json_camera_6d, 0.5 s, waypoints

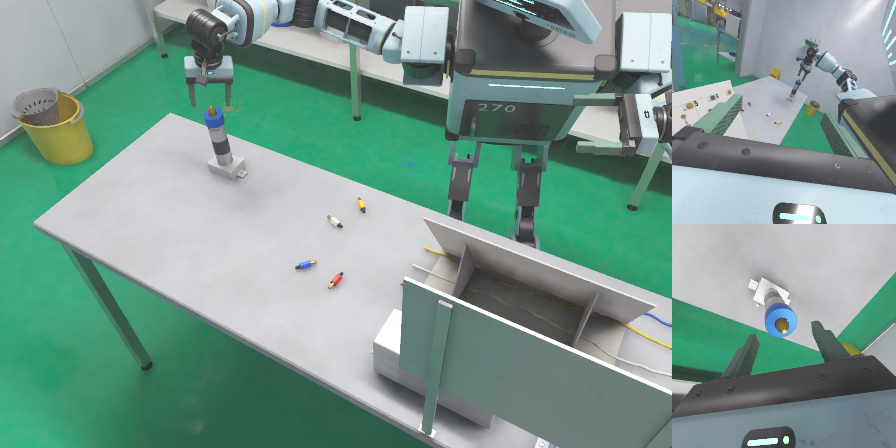R -317 -312 1442, -13 61 78, -97 8 -22, 74. L 463 -190 1074, -98 -5 22, 16 -82 55, 110. Camera 1073, -6 -67 -74
{"right": {"position": [-0.317, -0.312, 1.442], "rotation": [0.195, 0.791, -0.580, -0.972, 0.078, -0.221], "gripper": 0.074}, "left": {"position": [0.463, -0.190, 1.074], "rotation": [-0.149, -0.569, -0.809, 0.164, -0.821, 0.547], "gripper": 0.110}}

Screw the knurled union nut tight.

{"right": {"position": [-0.319, -0.309, 1.446], "rotation": [0.950, 0.239, -0.203, -0.313, 0.714, -0.626], "gripper": 0.074}, "left": {"position": [0.463, -0.190, 1.074], "rotation": [-0.149, -0.569, -0.809, 0.164, -0.821, 0.547], "gripper": 0.110}}
